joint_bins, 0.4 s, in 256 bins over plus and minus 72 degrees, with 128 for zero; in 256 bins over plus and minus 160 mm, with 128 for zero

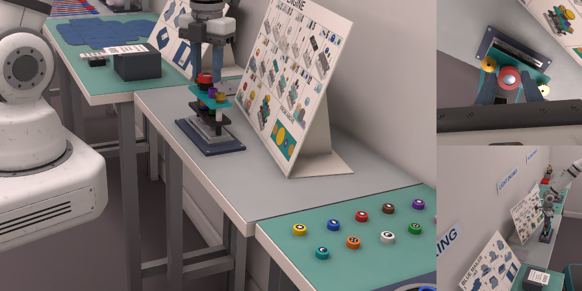R joints -5 16 124 0 40 167, 472 36 135, 1 0 -100, 31 -95 1, 39. Torso joints 471. Base. Camera -191 -827 481, 57 70 -42, 78 -62 2

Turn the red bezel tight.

128 128 128 128 128 109 116 128 128 128 128
